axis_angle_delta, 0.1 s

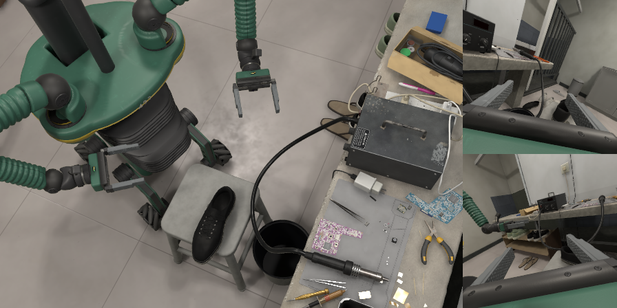R 341 -156 657, 54 84 -10, 84 -54 -3, 110. L 484 240 634, 78 -62 -7, -61 -79 10, 110. Base. Camera 1094 -321 1949, -38 26 -89, 71 69 -10

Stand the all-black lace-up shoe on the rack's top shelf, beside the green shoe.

right position: 0.0 0.0 0.0; rotation: -0.18 0.71 0.68 0.1
left position: 0.0 0.0 0.0; rotation: 0.51 -0.77 0.39 0.1
base: -0.4 5.6 -4.2
